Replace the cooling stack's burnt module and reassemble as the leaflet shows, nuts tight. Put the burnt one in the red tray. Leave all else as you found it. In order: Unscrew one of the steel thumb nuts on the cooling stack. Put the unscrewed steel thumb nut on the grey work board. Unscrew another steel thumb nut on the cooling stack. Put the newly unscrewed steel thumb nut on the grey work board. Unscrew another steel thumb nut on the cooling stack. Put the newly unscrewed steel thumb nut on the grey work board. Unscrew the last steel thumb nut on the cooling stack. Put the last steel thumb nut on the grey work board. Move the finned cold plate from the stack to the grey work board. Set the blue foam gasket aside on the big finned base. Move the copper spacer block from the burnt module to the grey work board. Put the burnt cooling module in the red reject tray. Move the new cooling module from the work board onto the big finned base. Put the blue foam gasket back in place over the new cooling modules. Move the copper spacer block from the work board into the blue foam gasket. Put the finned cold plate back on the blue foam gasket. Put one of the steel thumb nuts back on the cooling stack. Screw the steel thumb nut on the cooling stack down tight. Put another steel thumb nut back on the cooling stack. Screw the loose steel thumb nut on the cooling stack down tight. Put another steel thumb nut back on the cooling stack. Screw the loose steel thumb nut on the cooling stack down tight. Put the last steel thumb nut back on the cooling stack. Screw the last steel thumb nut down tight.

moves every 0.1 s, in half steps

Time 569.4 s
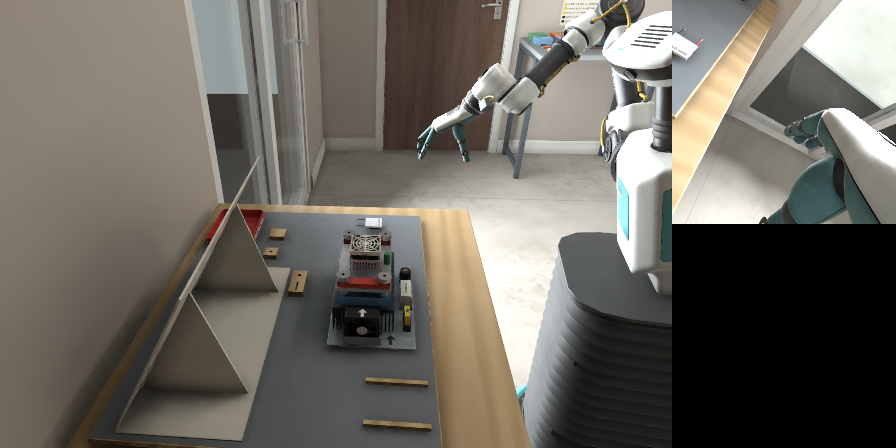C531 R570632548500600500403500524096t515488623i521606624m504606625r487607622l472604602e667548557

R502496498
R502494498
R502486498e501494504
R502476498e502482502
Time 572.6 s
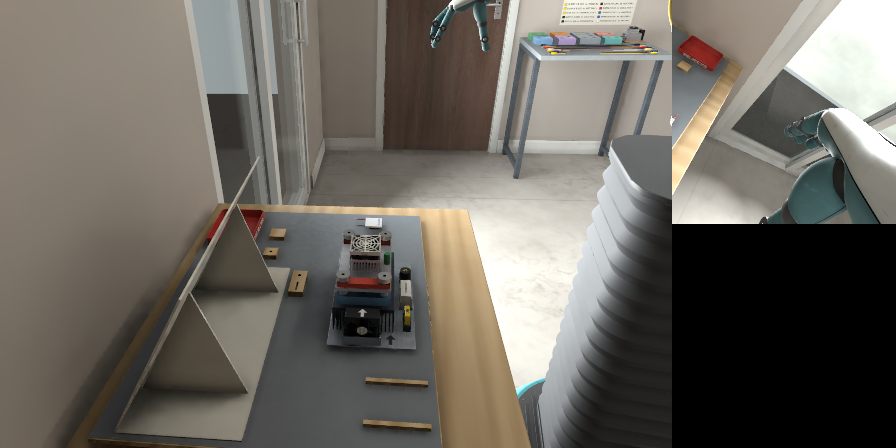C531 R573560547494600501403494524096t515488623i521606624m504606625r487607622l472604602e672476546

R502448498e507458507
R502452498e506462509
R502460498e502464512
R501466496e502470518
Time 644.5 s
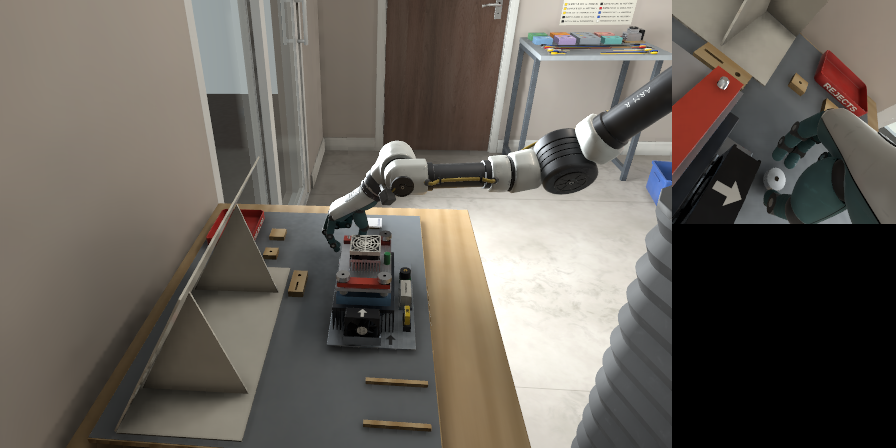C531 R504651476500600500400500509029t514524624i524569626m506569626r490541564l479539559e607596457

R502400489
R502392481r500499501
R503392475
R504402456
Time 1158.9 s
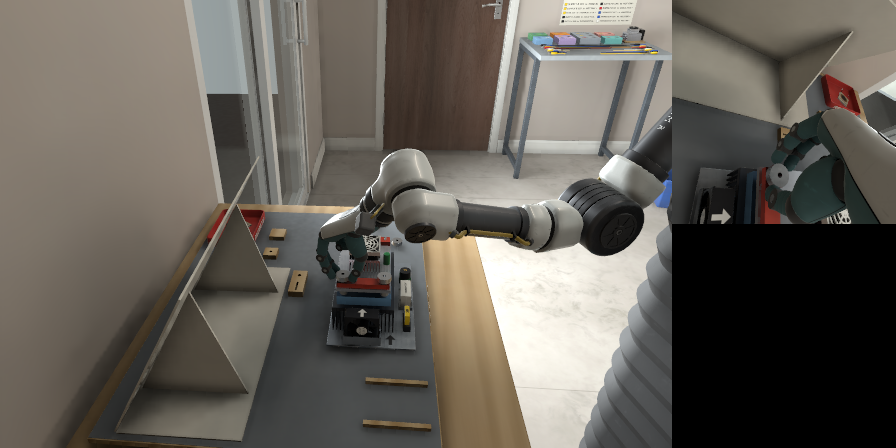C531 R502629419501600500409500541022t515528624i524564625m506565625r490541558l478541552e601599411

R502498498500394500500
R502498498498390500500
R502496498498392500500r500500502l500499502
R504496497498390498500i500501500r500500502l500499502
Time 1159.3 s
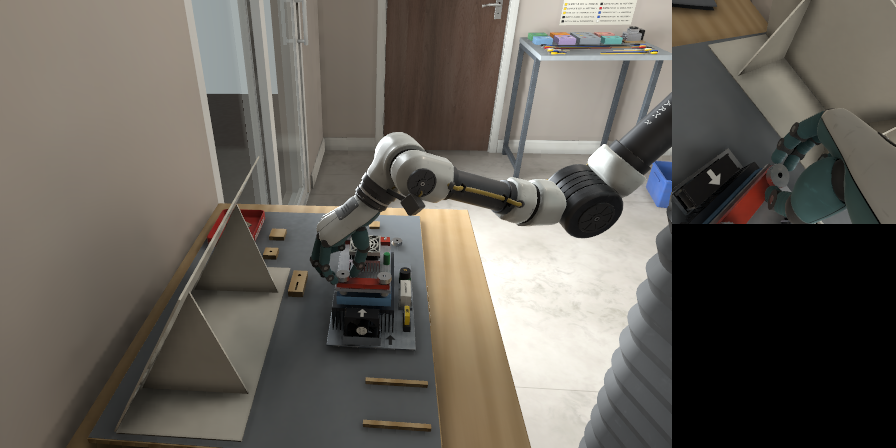C531 R502629419500600501406501465023t515528624i524565625m506566625r490540562l478539557e602600426

R504496497498392498500r500500502l501499502
R502496500498394498500r500500502
R502494500496428501500r500500502l500500502
R502494498496466501500r500500502
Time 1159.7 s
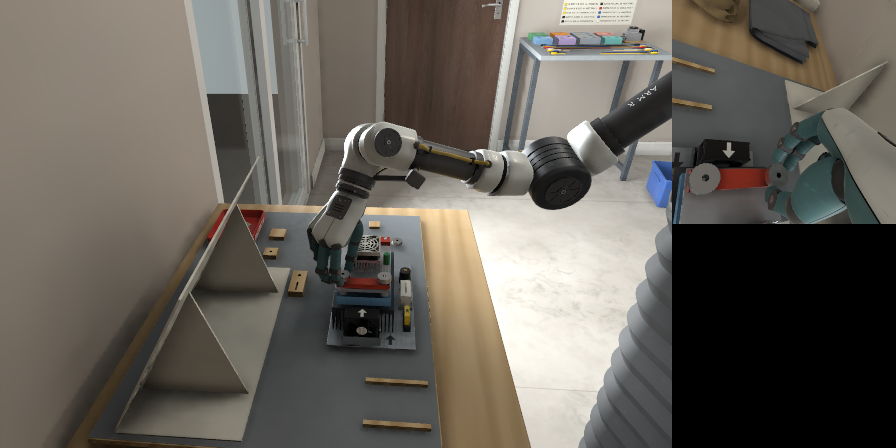C531 R501629419499600500444500417023t515528624i524566625m506566625r490540564l479539559e592591435

R505496497r500500502
R504494499500500498500
R504496499
Rt500503500i500499500m500497500
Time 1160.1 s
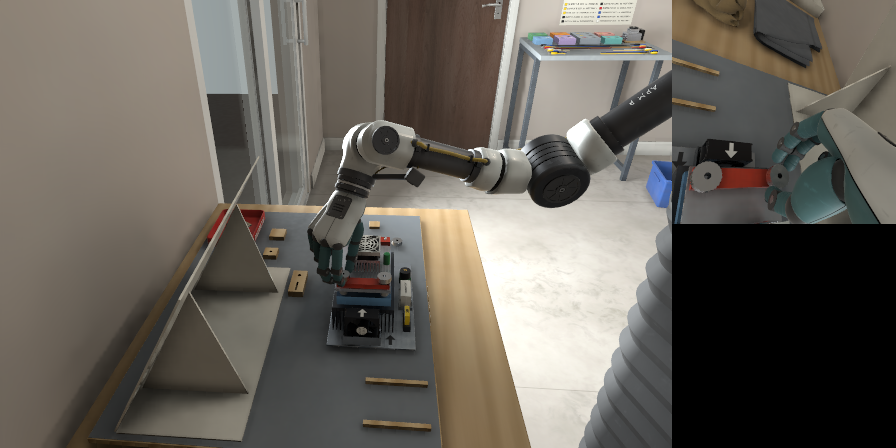C531 R502629418500600500445500417023t515527624i524566625m506566625r490540566l478539560e591591435

R502498498500502500500t500504500i500497500m500496500
R502498498500504500500m500496500
R502496498500504500500t500499500i500497500m500496500
R504496497500508500500i500497501m500501500
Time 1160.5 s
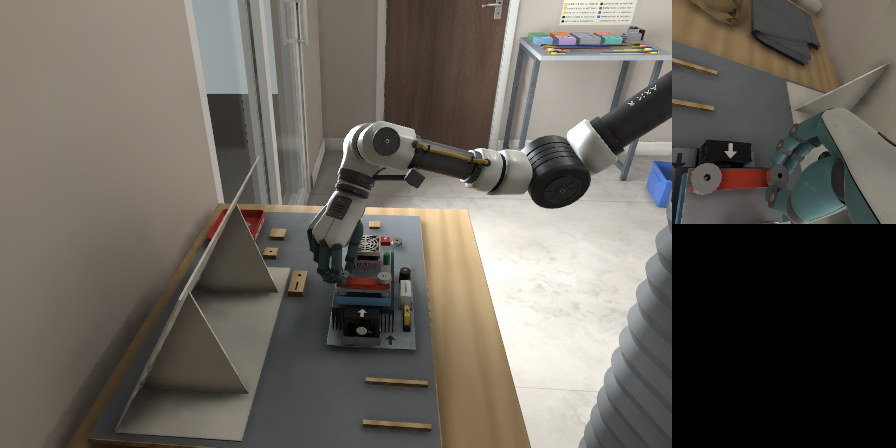C531 R502629418500600500442500418019t515528624i524563625m506562625r490540566l478539560e591591435

R502498498502538500500i500497501m500501500
R502498500502578500500t500503499i500501500m500498499
R504496499500600500500t501508499i499499499m500495499r500500498l501501498
R504496499500606502500t501512497i499497498m500494498r500500497
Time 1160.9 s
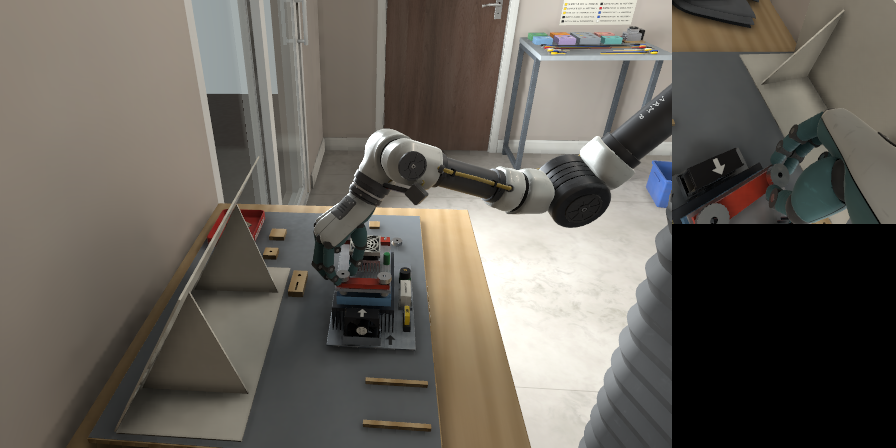C531 R502629419501600500408501461017t514530624i524562625m506562625r490540565l479539559e599598430

R504496497502606502500t502513497i499494498m500493498l501501497
R501496496502608500500m500493497r500500497l501500497
R501496496502608500500t502512497i499493498m500492497r500500497
R501496496502608500500r500500497l500500498
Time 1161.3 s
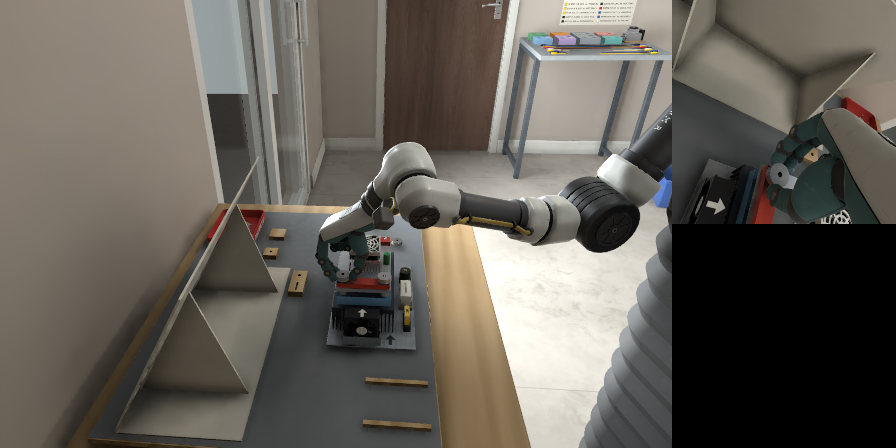C531 R502629419501600499407501537015t514531624i524562625m507561625r490540561l479540556e603600415

R501496496504606499500i499494498r500500497l500500498
R501496496504608499500
R501496496502606500500t503513496m499493497r500501497l500501498
R501496496502600500500
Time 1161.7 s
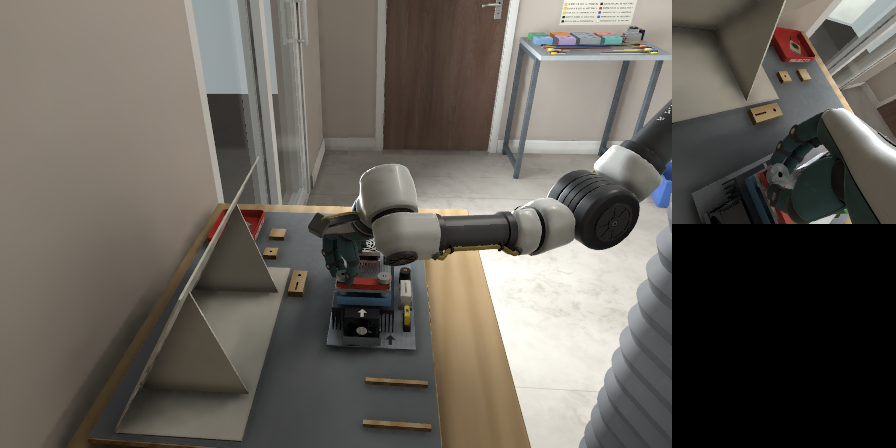C531 R502629419501600499449501586015t513531624i524561625m507561625r490540559l479540554e594592405

R502494498502574500500
R502494498502536500500t504513497r499501498l500501498
hold
hold
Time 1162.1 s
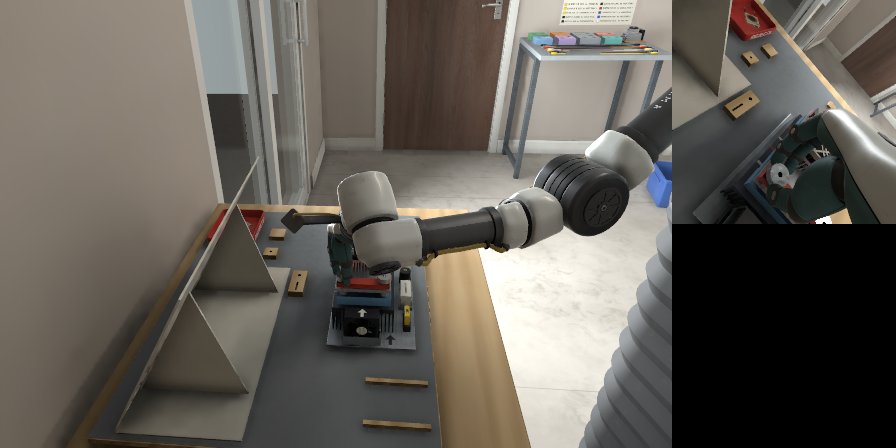C531 R502629419500600500481500598015t514531624i524562625m506561625r490542556l478541551e587584402

Ri499495499r500501500
R502494498500498500500t501506498i500497499m500496498
R502496498500490500500t499500500i500499500m500501500r500500501
R500496498500458500500t499497500i500502500m500502500r500499500
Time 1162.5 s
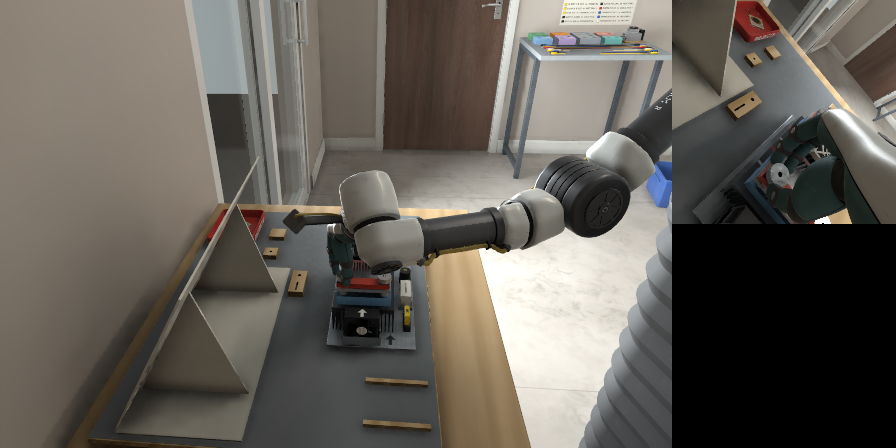C531 R502629419500600500478500598016t514530624i524562625m506561625r490542556l478542551e588585402

R502496498500424500500i500503500m500503500
R504498499500402500500t500498500
R504496499500396500500i500501500
R502496500500392500500i500499500
